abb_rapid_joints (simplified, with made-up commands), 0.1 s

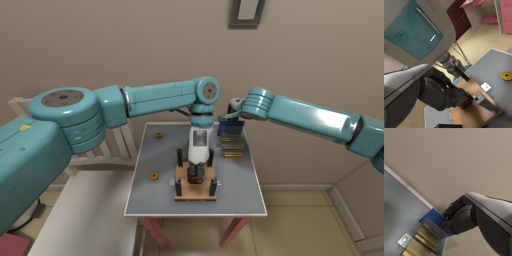R joints 78 34 -83 92 34 -66 68, 616 -150 87, 8 0 -100, 100 -1 8, 0, tips 15 40 124, 23 53 125, 6 53 125. L joints 89 -1 -95 60 116 -98 -117, 420 -12 99, 0 0 -100, 100 1 0, 20, tips 15 -30 124, 24 -65 125, 6 -65 125. Torso joints 265. Base. Head 0 48. Camera 164 0 555, 67 0 -74, 0 -100 0
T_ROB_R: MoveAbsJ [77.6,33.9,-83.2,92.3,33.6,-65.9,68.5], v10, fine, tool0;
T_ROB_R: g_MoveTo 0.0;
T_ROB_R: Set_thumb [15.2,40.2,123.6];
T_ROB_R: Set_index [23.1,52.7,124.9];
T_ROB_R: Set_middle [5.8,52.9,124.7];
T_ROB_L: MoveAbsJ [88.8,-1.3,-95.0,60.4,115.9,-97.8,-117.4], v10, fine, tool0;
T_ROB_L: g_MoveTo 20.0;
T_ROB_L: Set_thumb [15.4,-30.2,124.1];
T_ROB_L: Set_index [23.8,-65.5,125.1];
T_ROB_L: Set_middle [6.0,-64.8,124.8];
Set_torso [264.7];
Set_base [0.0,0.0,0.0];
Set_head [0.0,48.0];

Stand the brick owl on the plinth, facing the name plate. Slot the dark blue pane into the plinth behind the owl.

T_ROB_R: Set_thumb [17.5,58.5,116.2];
T_ROB_R: Set_index [21.9,43.9,121.4];
T_ROB_R: Set_middle [5.3,45.1,120.5];
T_ROB_L: MoveAbsJ [88.2,-1.4,-95.2,60.1,115.4,-97.5,-117.7], v50, fine, tool0;
T_ROB_L: g_MoveTo 5.5;
T_ROB_L: Set_thumb [17.0,-48.7,117.6];
T_ROB_L: Set_index [22.6,-55.9,122.3];
T_ROB_L: Set_middle [5.6,-54.5,120.9];
Set_head [0.1,48.0];
